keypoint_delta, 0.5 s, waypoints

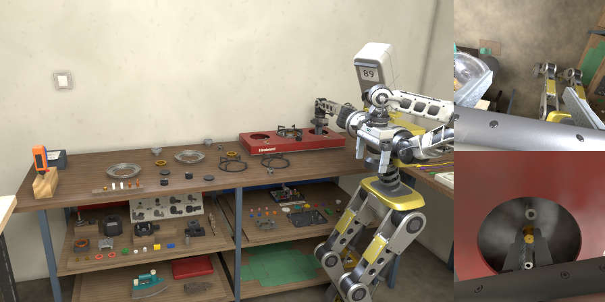R 580 746 2266, 0 100 0, 51 0 -86, 14. L 452 445 1091, 0 100 0, -25 0 97, 110. Base. Camera 789, 0 35 94, 100 -1 0

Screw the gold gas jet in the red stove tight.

R500499501517501500486501499 L501500500 B500500500
